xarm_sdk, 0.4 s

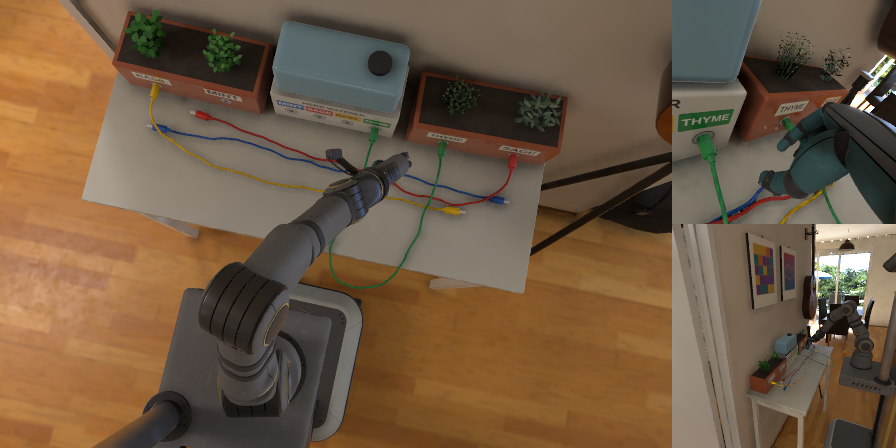R 497 -143 101, 32 9 -94, 54 -84 10, 16, tips 13 20 104, 13 60 105, 6 37 62. Base. Camera 210 -80 1138, 14 1 -99, 21 -98 2
arm.set_servo_cartesian([497.2, -143.3, 100.9, 174.1, -18.3, 34.5])
arm.set_gripper_position(171)
arm.move_thumb(12.8, 19.6, 104.3)
arm.move_index(12.8, 59.8, 104.9)
arm.move_middle(5.7, 37.1, 61.6)
base.move(0.0, 0.0, 0.0)

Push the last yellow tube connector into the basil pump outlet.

arm.set_servo_cartesian([479.2, -169.0, 104.1, 171.2, -5.8, 49.5])
arm.set_gripper_position(173)
arm.move_thumb(13.0, 19.7, 104.3)
arm.move_index(12.8, 60.0, 104.9)
arm.move_middle(5.7, 37.2, 61.1)
